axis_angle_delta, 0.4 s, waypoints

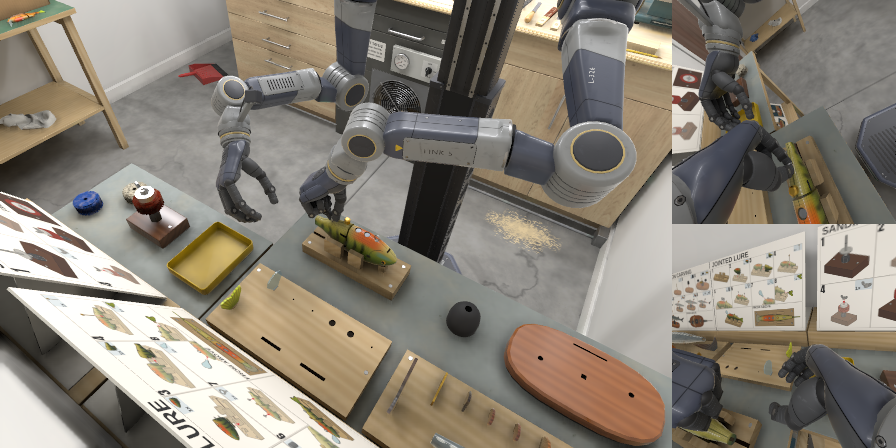R 482 -181 986, 0 75 -67, 100 0 0, 38, tips 15 20 124, 21 73 125, 4 73 125, -13 74 121, -28 76 110. L 413 -63 970, -3 23 -97, -14 96 24, 0, tips 15 -41 124, 17 -52 125, 6 -43 67, -10 -40 59, -21 -41 54. Base. Camera 878 237 1569, -56 -35 -75, -55 84 2

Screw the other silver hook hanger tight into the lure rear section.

right position: 0.0 0.0 0.0; gripper: 3.8; thumb: 0.0 0.0 0.0; middle: 0.0 0.0 0.0; ring: 0.0 -0.1 0.0; little: 0.0 0.0 0.0
left position: -0.1 -0.1 0.1; rotation: -0.06 0.03 -1.00 48.4; thumb: 0.1 -1.1 -0.4; index: 0.1 0.9 -0.4; middle: 0.0 -0.1 -0.3; ring: 0.0 -0.1 -0.3; little: 0.0 -0.1 -0.2
base: 0.0 0.0 0.0
